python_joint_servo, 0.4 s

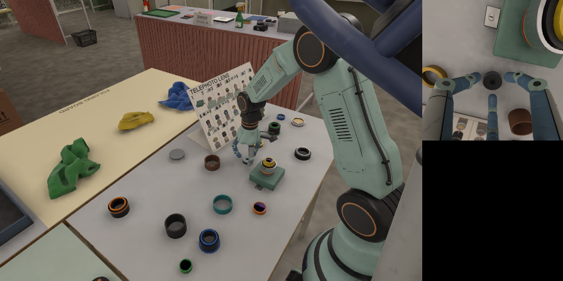R joints 23 21 114 5 38 -99, 393 -171 26, 0 0 -100, 30 95 0, 48, tips 0 -32 147, 28 16 146, -28 16 146. Torso joints 270. Base. Camera 38 500 701, 49 -62 -62, -80 -60 -4
arm.servo_j([0.396, 0.360, 1.986, 0.085, 0.664, -1.728])
arm.gripper.move(0.048)
arm.move_thumb(0.000, -0.032, 0.147)
arm.move_index(0.028, 0.016, 0.146)
arm.move_middle(-0.028, 0.016, 0.146)
torso.move(0.270)
base.move(0.000, 0.000, 0.000)

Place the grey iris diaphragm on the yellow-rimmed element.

arm.servo_j([0.394, 0.384, 1.992, 0.088, 0.634, -1.731])
arm.move_index(0.027, 0.016, 0.146)
arm.move_middle(-0.028, 0.016, 0.147)
